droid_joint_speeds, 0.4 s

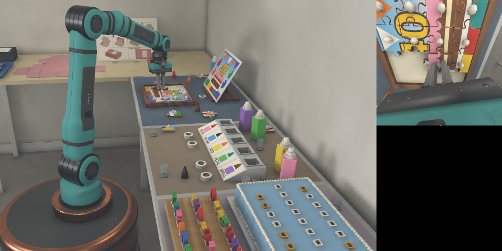R joints -40 5 108 0 67 -56, 537 405 48, 0 0 -100, -99 -11 0, 12. Base. Camera -8 -1494 710, 32 85 -41, 94 -34 2

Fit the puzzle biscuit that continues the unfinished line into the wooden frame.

[0.00, 0.01, 0.02, 0.00, -0.03, 0.00, 0.91, 0.000, 0.000, 0.000]
